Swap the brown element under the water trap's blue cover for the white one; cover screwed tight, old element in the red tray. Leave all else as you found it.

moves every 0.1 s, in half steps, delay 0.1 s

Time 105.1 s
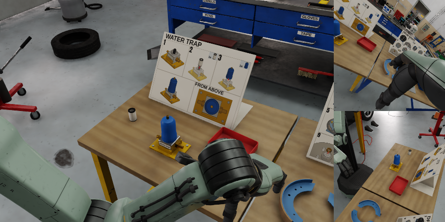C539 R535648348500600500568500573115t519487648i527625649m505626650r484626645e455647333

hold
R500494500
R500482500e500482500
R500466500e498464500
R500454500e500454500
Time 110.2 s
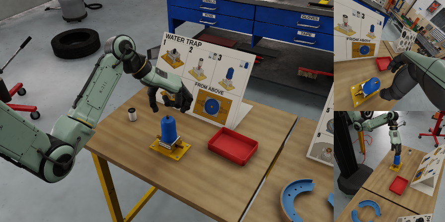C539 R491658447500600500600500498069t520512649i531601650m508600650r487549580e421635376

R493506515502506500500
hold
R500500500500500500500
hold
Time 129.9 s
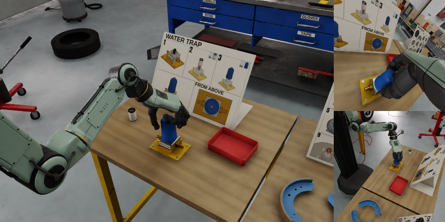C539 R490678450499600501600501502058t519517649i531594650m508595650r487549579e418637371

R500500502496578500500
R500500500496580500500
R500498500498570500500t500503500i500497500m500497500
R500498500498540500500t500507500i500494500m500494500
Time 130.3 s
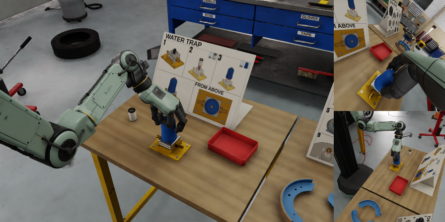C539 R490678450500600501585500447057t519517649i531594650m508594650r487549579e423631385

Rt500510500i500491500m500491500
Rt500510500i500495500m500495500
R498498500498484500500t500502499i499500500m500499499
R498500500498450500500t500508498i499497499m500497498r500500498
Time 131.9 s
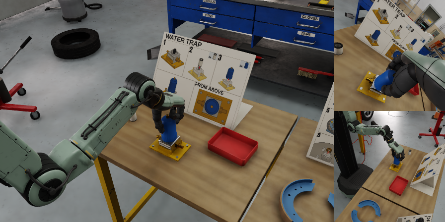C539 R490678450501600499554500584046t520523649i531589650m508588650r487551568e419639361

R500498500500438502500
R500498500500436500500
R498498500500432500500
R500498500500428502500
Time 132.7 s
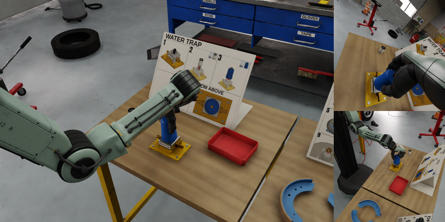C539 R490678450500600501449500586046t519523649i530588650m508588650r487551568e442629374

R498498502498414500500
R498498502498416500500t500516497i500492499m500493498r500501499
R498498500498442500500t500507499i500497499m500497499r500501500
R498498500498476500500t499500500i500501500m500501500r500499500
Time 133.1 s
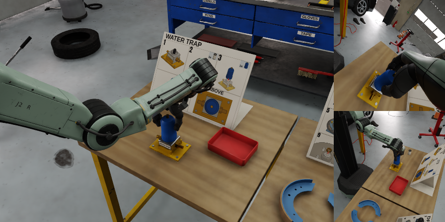C539 R490678450500600500411500545047t520522649i531588650m508588650r487552567e453617386

R498498500498494500500r500499501
Rt499500500i500501500m500501500
R500500500500500500500t499500500i500501500m500502500
Rt500499500i500503500m500503500
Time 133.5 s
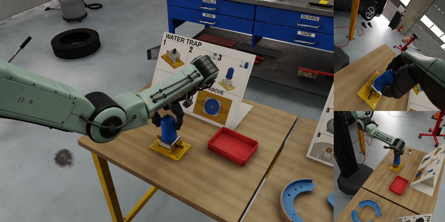C539 R490678450500600500410500543051t519520649i531590650m508590650r487551568e454616387

Rt500496500i500505500m500505500r500499502
Rr500499506
R498500500500506500500t500498500r500499506
R500500500500518500500r500499507
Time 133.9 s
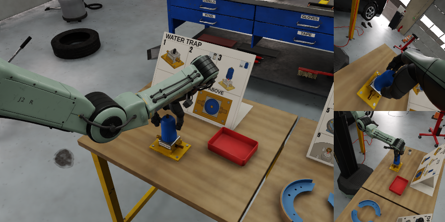C539 R490678450500600500410500544059t519517649i531594650m508594650r487549573e454616386

R500500498500536500500r500499506
R500500498500560500500
R500500498500576500500
R500500498500582500500t500501500r500500501
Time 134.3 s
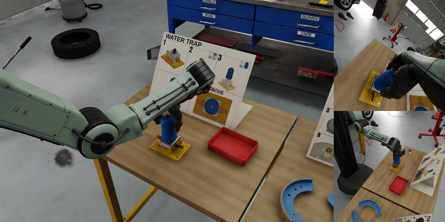C539 R490678450500600499436500577059t519517649i531595650m508595650r487548579e446625377

R498500500500582498500
R498502500500580498500
R500502500502578498500m501500500
R500502500502574498500
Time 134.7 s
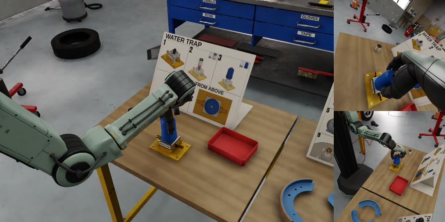C539 R490678450500600499492501600058t519517649i531595650m508595650r487548579e432635367

R500500500502570500500
R500500502500568500500
R500500500500566498500
R498502500500564498500
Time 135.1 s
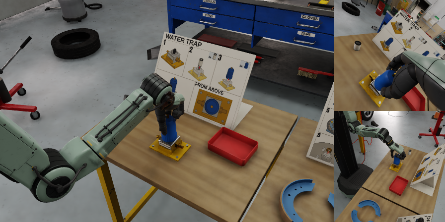C539 R490678450499600500543500590058t519518649i531595650m509595650r487548579e421639362

R498502500500562498500
R500500502498560498500
R500500502498562498500
R500500502500562498500
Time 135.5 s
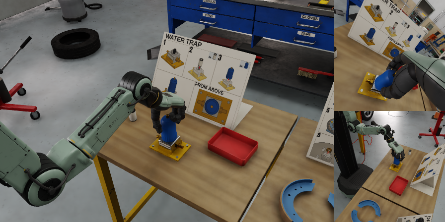C539 R490678450499600500580500560058t519518649i531595650m509595650r487548579e417640362

R500502500498562498500
R500502500498566500500
R500500500498568500500
R500500502498570498500
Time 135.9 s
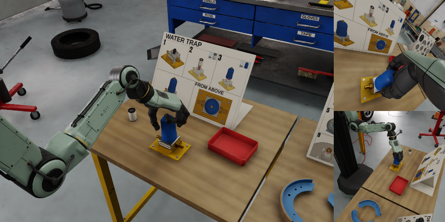C539 R490678450499600501599500514058t519518649i531595650m509595650r487548579e417638369

R500500502498574500500
R500500500498578500500
R500498500496582500500
R500498502496568500500t500503500i500497500m500497500
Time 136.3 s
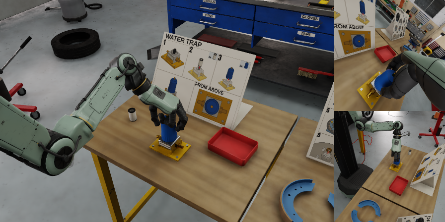C539 R490678450500600501590500456058t519518649i531595650m509595650r487548579e421632383

R500498502498536500500t500507500i500494500m500493500
Rt500510500i500491500m500490500
R498500498498500502500t500505500i500495500m500495500
R498500500498480502500t500502499i499500500m499498499
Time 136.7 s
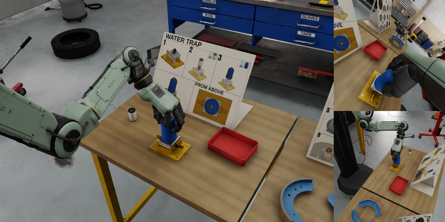C539 R490678450500600500582500443048t519522649i531589650m509590651r487548579e424629387

R500500500500446502500t500509498i499497499m499496498r500500498
R498500500500424500500t501516497i499494499m499492498r500500496
R498498498500420500500t501519497i500492499m500491498
R500498498502422500500i500491499m500490498r500500496
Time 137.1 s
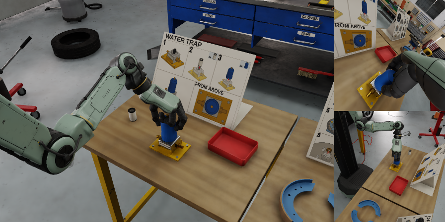C539 R490678450499600499599500488047t520524649i531589650m508590650r487548576e419636375

R500500500502426500500r500500497
R500500500502428500500t499517496r500500497
R500500500502432500500r500501497
R500500500502436500500
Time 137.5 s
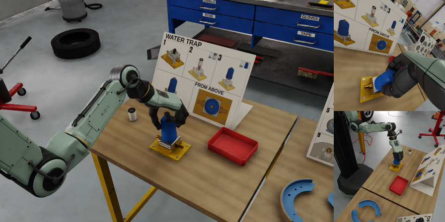C539 R490678450500600499591500541046t519524649i531588650m508589650r487549572e416639365

R500498500502438500500r500501497
R500498500502440500500
R500500500500440500500t501518497r500501497
R500498500500438500500
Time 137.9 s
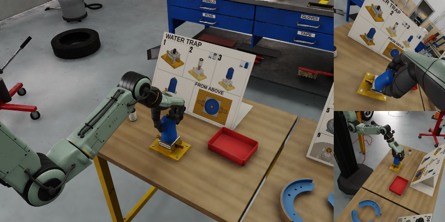C539 R490678450501600500563500578046t519523648i531588650m508589650r487550569e418639361

R500498500500438502500
R500500500500438502500r499502499
R500500500500434502500
R500498500500432500500
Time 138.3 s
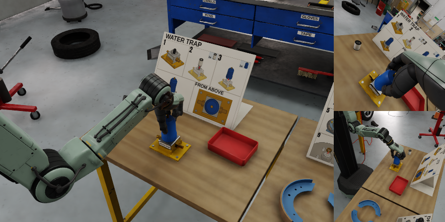C539 R490678450500600500519500598046t519523649i531588650m508589650r486552567e425637364

R500500500500430500500
R500500500500424502500
R500500500500420502500
R500500502498418500500
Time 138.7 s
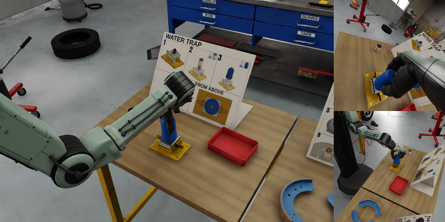C539 R490678450500600501462500593046t519523649i531588650m508589650r486552567e438631371

R500498502498416500500
R500498500498414502500
R498500502498418502500t500515497i499494499m500493498
R498498502498446500500t500506499i499498499m500497499
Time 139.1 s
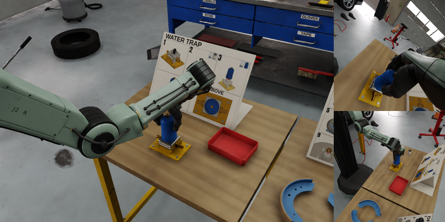C539 R490678450500600500414500552046t519523649i531588650m508588650r486552567e452619384

R498498500498478500500t499500500i500501500m500501500
R498498500500494500500t499500500
Rt499500500i500501500m500501500
Rt499500500i500501500m500501500
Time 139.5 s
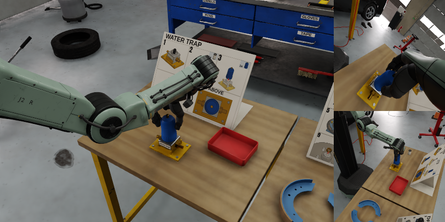C539 R490678450500600501410499543050t519520649i531589650m508590650r486552567e454616386

Rt500498500i500503500m500503500
Rt500496500i500505500m500505500r500499503
Rr501497507
R500500500498506500500t500498500r501497508
R500500500498518500500r500498508
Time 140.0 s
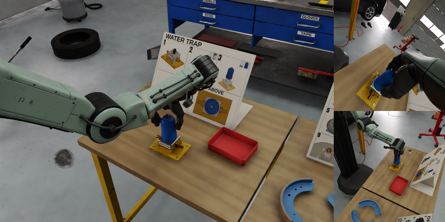C539 R490678450500600500410500543058t519517649i531594650m508595650r486550572e454616386

R500502500500538498500t500501500r500499505
R500502498500562498500r500500504
R500500498500578500500r500500502
R500500498502584500500
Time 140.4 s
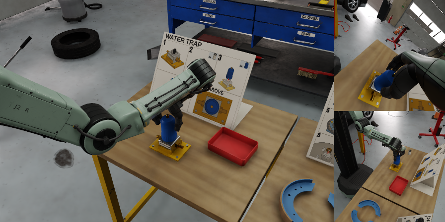C539 R490678450500600499431501572058t519517649i531594650m508595650r487549579e446625377

R498500498502584500500
R498502500502580498500
R500502502500578498500
R500500500500574498500
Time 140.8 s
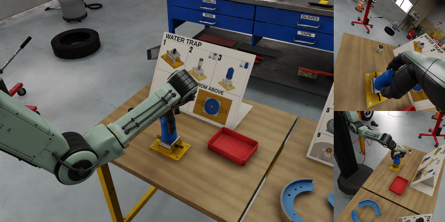C539 R490678450500600499486501599058t519518649i531594650m508595650r486549579e431635367

R500500500502570498500
R498502500502566498500
R500500500500564498500
R500500500500564498500
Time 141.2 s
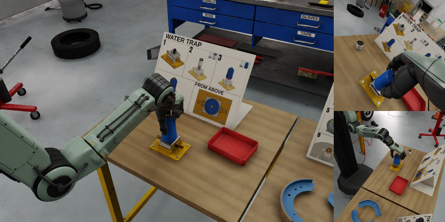C539 R490678450500600500538500592058t519518649i531594650m508595650r486549579e421639362

R500502500500564498500
R500502500500562498500
R500500500498562500500
R500500500498562500500
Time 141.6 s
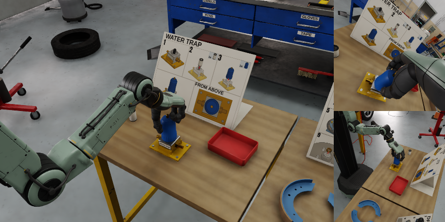C539 R490678450500600500577500564058t519518649i531594650m508595650r486549579e417640362

R500500502498564498500
R498502502498566498500
R500500502498568498500
R500500500498570500500
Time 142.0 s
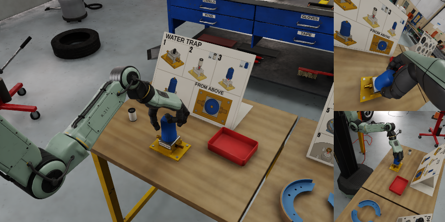C539 R490678450500600500598500520058t519518649i531594650m508595650r486549579e417638369

R500500500498576500500
R500500500498580500500
R500500502498582500500
R500498502498564500500t500504500i500497500m500496500
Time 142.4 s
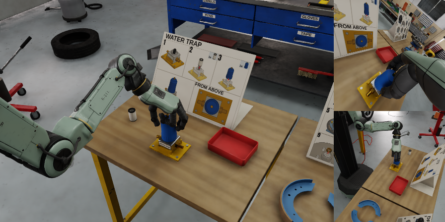C539 R490678450500600501592500462058t519518649i531594650m508595650r486549579e422632383

R500498500496532500500t500507500i500493500m500492500
Rt500510500i500490500m500490500
Rt500502499i500499500m500499499
R498500500500478502500t501508498i499498499m500498498r500500498
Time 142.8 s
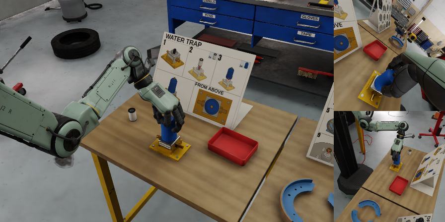C539 R490678450500600500582499442047t519522649i531589650m508589651r486549579e424629388

R498500500500444502500t501515497i499495499m500495498r500500496
R500498498500422500500t501517497i499492499m500492498
R500498498502418500500r500500497
R500498500502420500500t500517497i499491499m500491498r500500497
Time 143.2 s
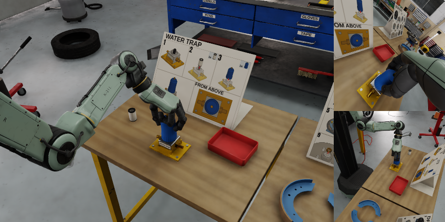C539 R490678450500600499598500482046t520524648i531589650m508589650r486549576e419636375

R500498500502426500500r500500497
R500500500502430500500r500501497
R500500500502432500500r500501497
R500498500502436500500
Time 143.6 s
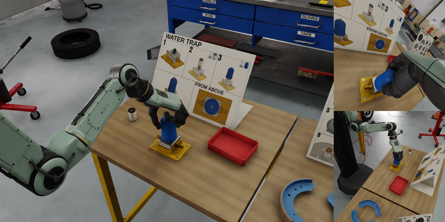C539 R490678450500600499593500538046t520524648i531589650m508589650r486549572e416639364

R500498500502438500500r500501497
R500500500500438500500
R500498500500438500500
R500498500500436502500r500501498
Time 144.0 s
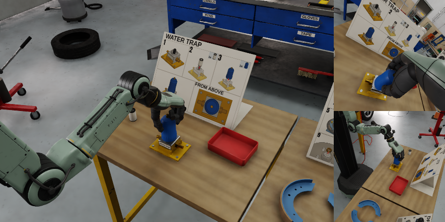C539 R490678450501600499565500576046t519524648i531589650m508589650r486550569e418639361

R500500500500436502500
R500498500500436502500
R500498500500434502500
R500500502500430502500
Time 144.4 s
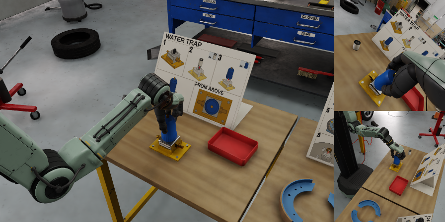C539 R490678450500600499521501598046t519524648i531589650m507589650r486551567e426637364

R500500502500428500500
R498498500500424500500
R500498502500420502500
R500498502498416502500
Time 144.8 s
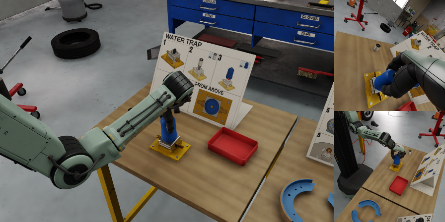C539 R490678450501600500465500594046t519524649i531588650m507588650r486551567e440630372

R500496500498416500500
R498496500498416500500
R498494500498430502500
R500492500498458502500
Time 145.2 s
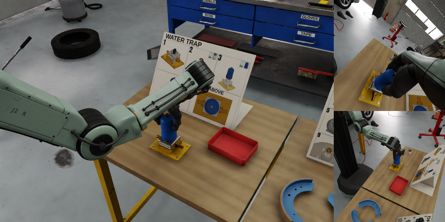C539 R490677450500600500417500555046t519524649i531588650m508589650r486551567e452618384

R500494500500480500500
hold
hold
hold
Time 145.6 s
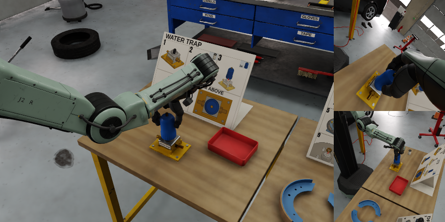C539 R490676450500600500409500543046t519524649i531588650m508589650r486551567e454616386

hold
R500486500498510500500
R500472500498520500500
R500458498500530500500
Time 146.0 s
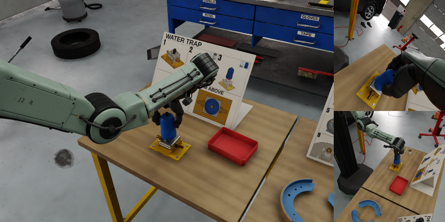C539 R490674450500600499412500547046t519524649i531588650m508589650r486551567e453618385

R498452500500536500500
R502454506500538500500
R505464516500538500500
R515472537500538500500
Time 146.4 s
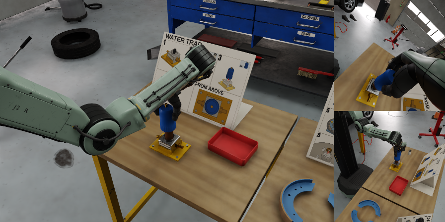C539 R490664451500600500428501569046t519524649i531588650m508589650r486551567e449622381

R520480557500536500500
R527488570502536500500
R527500576502538500500
R527512576502538500500
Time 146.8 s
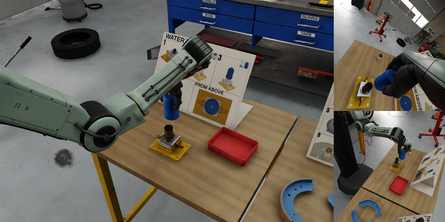C539 R495661464500600499450500587046t519524649i531588650m508589650r486551567e451618386

R525528568502538498500
R520550555502538498500
R515568541502538498500
R508574526502538498500
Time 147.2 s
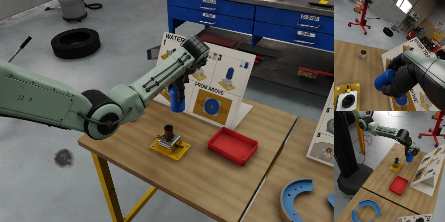C539 R500669478499600499477501597046t519524649i531588650m508589650r486551567e450616390

R505572514502538496500
R502568504502538496500
R498558500502536498500
R498546498500530498500
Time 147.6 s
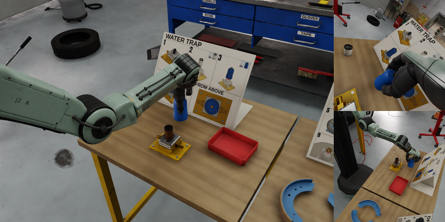C539 R501684481499600500506500600046t519524649i531588650m508589650r486551567e445621388

R500536500500524498500
R498526500
R498518500t501513498i499493499m500494499
Rt500504500i500498500m500498500
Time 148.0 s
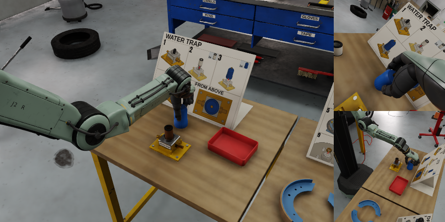C539 R501691481499600500520501598046t519524649i531588650m508589650r486551567e442623387

R500502500500498498500t500499500i500501500m500501500
hold
R500500498500498500500i500501500m500501500
Rt500499500i500501500m500501500
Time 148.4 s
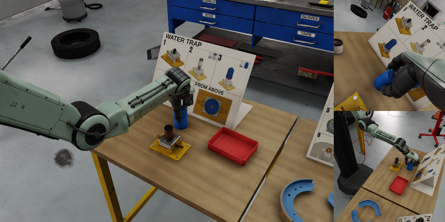C539 R501692481500600500519500598049t519522649i531590650m508590650r486551567e442623387

Rt500497500i500503500m500503500
R500500500t500493500i500507500m500507500r500499504
Rt500492500i500508500m500508500r500499506
Rr500499506
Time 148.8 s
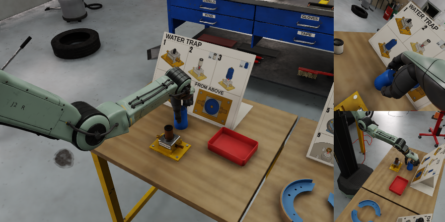C539 R501692480500600500519500598058t519517649i531595650m508595650r486551569e442623387

Rt500498500r500499507
R500496500i499501500r500499506
R500480500r500499505
R500462500m501500500r500499503
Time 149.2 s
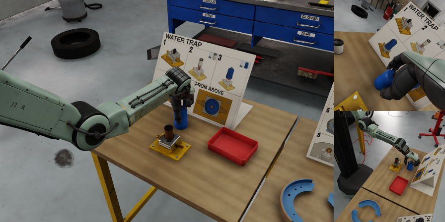C539 R501691480500600500519500598066t519514649i531599650m508599650r486549578e442623387

R500444500
R498438494500502500500t501502500i500498500m500498500
R490444477500504500500t501505500i500495500m500495500
R483458455500504502500i500491500m500495500
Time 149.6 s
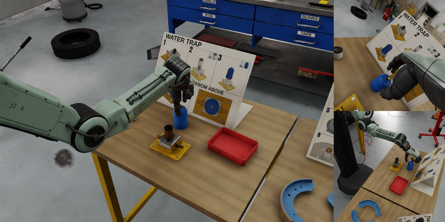C539 R501679479501600500520500598064t519515649i530598650m508598650r486548580e440625385

R475472430500504502500t500504500i500495500m500495500
R468486412498504500500t500504500i500495500m500495500
R468500408498504500500t500504500m500495500
R470510416498504502500t500504500
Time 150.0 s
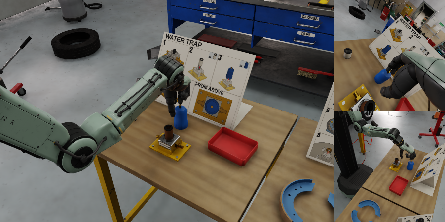C539 R495673464501600501523499597052t520520649i530590650m508591650r486548580e431634371

R475522434498504502500t500501500i500498500
R481530451498504502500t500506499i500496499m500496499r500500498
R490538473t499500500i500499500m500499500r501500500
R497540492498502500500t500501500i500498500m500498500r500500501
